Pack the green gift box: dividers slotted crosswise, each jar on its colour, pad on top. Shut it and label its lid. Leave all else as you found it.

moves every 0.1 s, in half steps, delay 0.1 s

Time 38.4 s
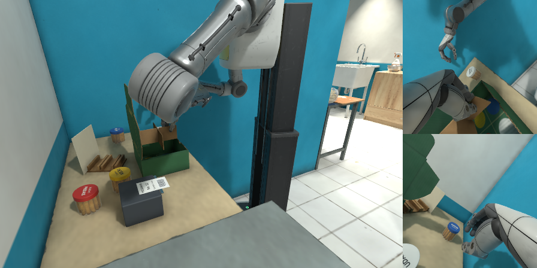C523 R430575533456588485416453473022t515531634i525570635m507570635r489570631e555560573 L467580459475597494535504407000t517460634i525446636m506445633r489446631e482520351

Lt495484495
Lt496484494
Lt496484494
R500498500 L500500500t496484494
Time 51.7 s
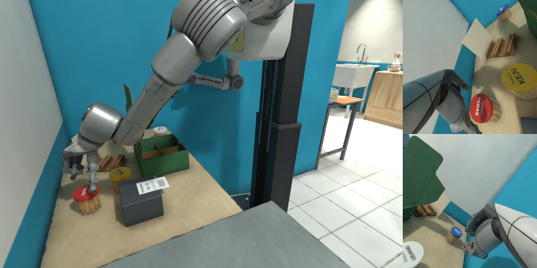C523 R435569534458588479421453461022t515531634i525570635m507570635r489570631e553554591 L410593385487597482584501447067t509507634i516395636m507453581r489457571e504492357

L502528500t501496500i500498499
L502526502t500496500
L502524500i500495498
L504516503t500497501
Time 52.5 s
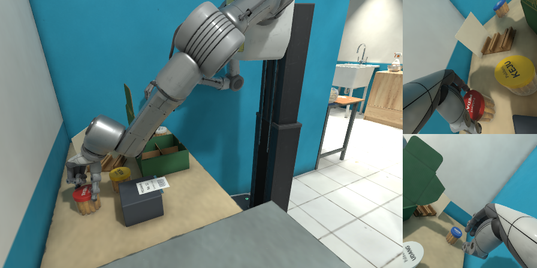C523 R435569534458588479421453461022t515531634i525570635m507570635r489570631e553554591 L410601385487597482585501447054t511496634i517399637m506453579r490457571e504500360

Li500496498
Li500495498
hold
Lt501497500i500491497
Lt501495500
Lt501495500
Lt501495500
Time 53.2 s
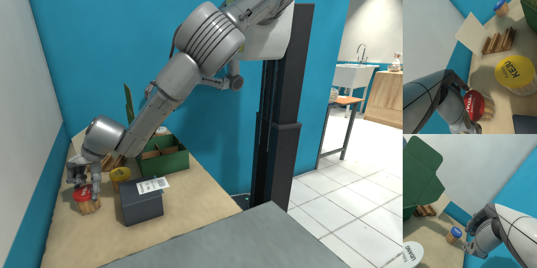C523 R435569534458588479421453461022t515531634i525570635m507570635r489570631e553554591 L410601385487597482585501447056t511497634i517397637m507453580r489457571e504500360

Lt501495500
Lt501495500
Lt501495500
Lt501496500
Lt501496500
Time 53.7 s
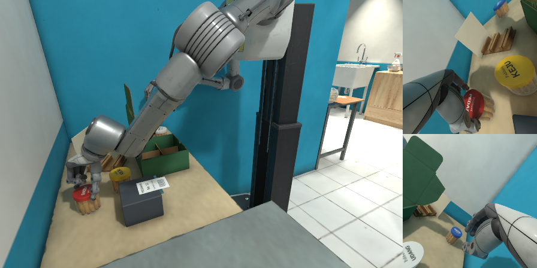C523 R435569534458588479421453461022t515531634i525570635m507570635r489570631e553554591 L410601385487597482585501447049t512490634i517395636m507453580r489457571e504500360

Lt501496500
hold
hold
Lt501498500
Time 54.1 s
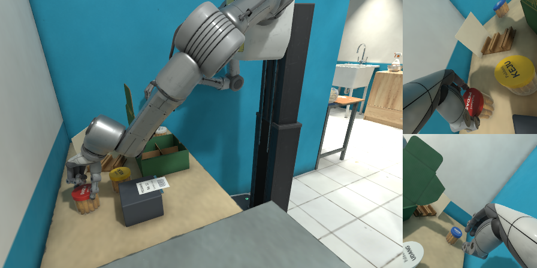C523 R435569534458588479421453461022t515531634i525570635m507570635r489570631e553554591 L410601385487597482585501447044t513485634i517395636m507453580r489457571e504500360

hold
hold
Lt500498500
hold
hold
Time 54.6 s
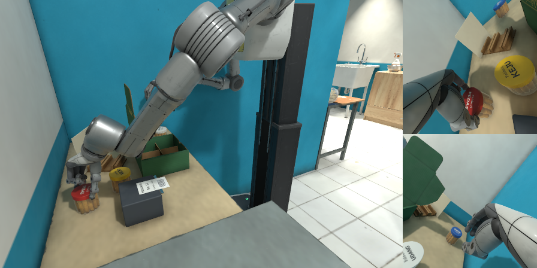C523 R435569534458588479421453461022t515531634i525570635m507570635r489570631e553554591 L410601385487597482585501447042t513483634i517395636m507453580r489457571e504500360

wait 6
Lt500499500i499500500m500500499
Lt500492499i500507501m500500497r500500497
Lt500502500i500497499m499500500r500499500
Lm500500501r500500501
Lt500497500i500503501m500499500r500500501
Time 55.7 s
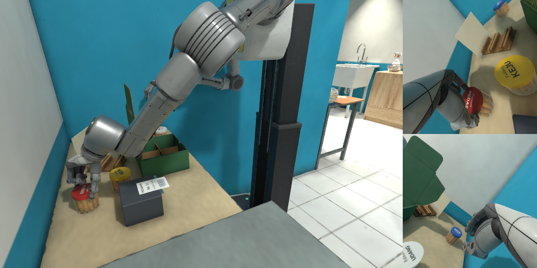C523 R435569534458588479421453461022t515531634i525570635m507570635r489570631e553554591 L410601385487597482585501447039t514480634i516397637m507453579r489456570e504500360

Lt500487499i500513503m500500497r500500497
Lt499504500i500499499m500500501r500500501
Lt499503500i500498499r500500501
Lt500495499i500504501m500500499r500500499
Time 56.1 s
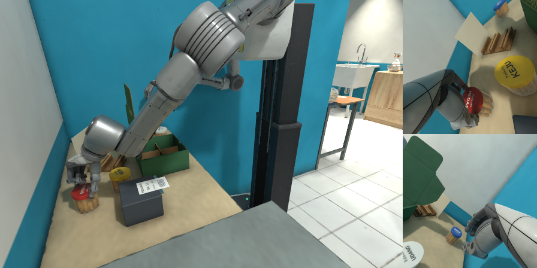C523 R435569534458588479421453461022t515531634i525570635m507570635r489570631e553554591 L410601385487597482585501447039t514480634i516397637m507453578r489456570e504500360

Lt501485498i501514502m500500496r500500497
Lt501485498i501515502r500500497
Lt500487498m500500497r500500497
L502490502t501486497i500513501m500500497r500500497
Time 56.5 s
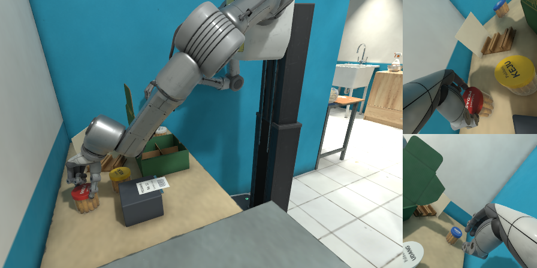C523 R435569534458588479421453461022t515531634i525570635m507570635r489570631e553554591 L410601385487597482585501447037t514479634i517399637m507453576r489456568e504500360

L502470502t501486497m500500497r500500497
L499444506t501486497m500500497r500499497
L498420514t501487498m500500497r500499497e489430484
L497406526t501487498m500500497r500499497e482416487
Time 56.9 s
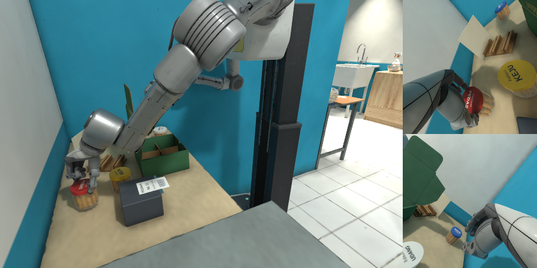C523 R435569534458588479421453461022t515531634i525570635m507570635r489570631e553554591 L409595385487597482584502446036t514478633i517399637m507453573r489456564e504495358

L498400536t501487498m500500497e481412491
L499398542t501486497m500499498r500499498e483414495
L498400546500498498500t501486497m500499498e479416502
L499402551t501486497m500499499r500499499e481418507
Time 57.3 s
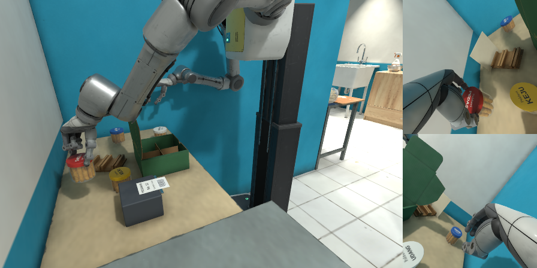C523 R435569534458588479421453461022t515531634i525570635m507570635r489570631e553554591 L409574392486597482585502447037t514479634i517399637m507453569r489455561e502477355

L501402553500496498500t501487498i500514501e484424507
L502402555500496500500t501487498e483430513
L504406558500496500500t501487498e485432514
L504406560500496498500t501486497e482432519
